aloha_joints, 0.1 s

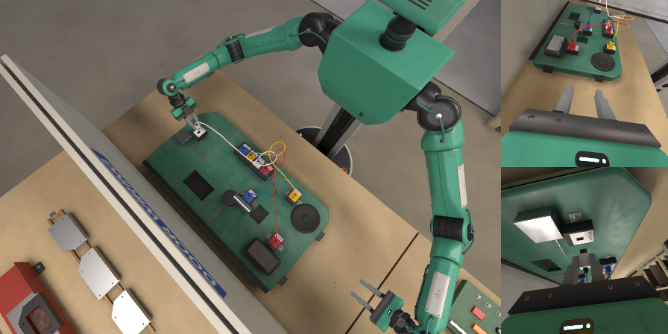R joints 29 52 -15 77 -91 98 94, 577 -458 141, -2 58 -81, -100 -2 0, 21. L joints 40 51 -18 61 -73 104 91, 610 480 210, 1 -83 -56, -100 -2 1, 42. Torso joints 719. Base. Camera 791 125 1145, -23 -24 -94, -71 71 0
[0.691, 0.897, -0.319, 1.064, -1.266, 1.807, 1.580, 0.38, 0.503, 0.899, -0.269, 1.351, -1.586, 1.717, 1.637, 0.19, 0.719, 0.000, 0.000, 0.000]

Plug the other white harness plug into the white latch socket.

[0.691, 0.897, -0.319, 1.064, -1.266, 1.807, 1.580, 0.38, 0.504, 0.897, -0.271, 1.345, -1.588, 1.716, 1.632, 0.00, 0.719, 0.000, 0.000, 0.000]
